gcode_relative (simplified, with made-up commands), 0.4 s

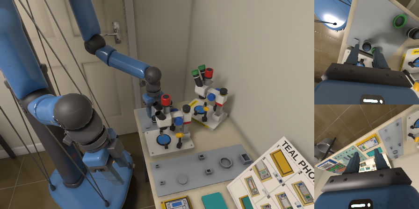R 396 -390 300, 32 0 -95, 0 100 0, 44. L 412 83 81, 0 -1 -100, 81 59 0, 43. Base. Camera 543 -684 801, -11 75 -65, 99 14 -1

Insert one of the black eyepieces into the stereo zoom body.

T2 G91 G1 X0.8 Y-0.6 Z-21.4
